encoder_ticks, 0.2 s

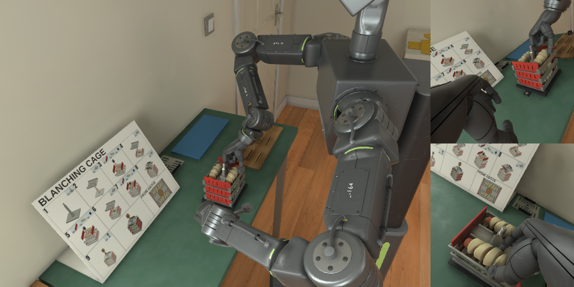R joints 87 28 -124 130 30 -72 143, 378 -33 114, -8 34 -94, 95 -26 -17, 15, tips 12 19 104, 13 56 105, 6 37 55, -9 35 49, -18 34 45. L joints 48 76 -78 116 106 -28 -24, 399 205 133, -15 -34 -93, -70 70 -14, 18, tips 14 -18 90, 14 -61 91, 5 -36 62, -8 -34 56, -18 -33 50. Torso joints 848. Base. Camera 280 813 855, 15 -79 -59, -99 -14 -5
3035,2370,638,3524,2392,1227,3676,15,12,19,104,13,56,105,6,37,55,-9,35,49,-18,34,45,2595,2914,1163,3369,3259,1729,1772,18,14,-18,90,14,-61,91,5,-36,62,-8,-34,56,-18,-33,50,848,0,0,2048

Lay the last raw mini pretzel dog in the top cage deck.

3030,2368,635,3519,2386,1229,3678,0,13,24,103,13,51,104,5,37,56,-9,35,50,-17,34,45,2594,2914,1162,3368,3259,1729,1772,18,14,-17,90,13,-61,91,5,-36,62,-8,-34,56,-18,-33,50,848,0,0,2048
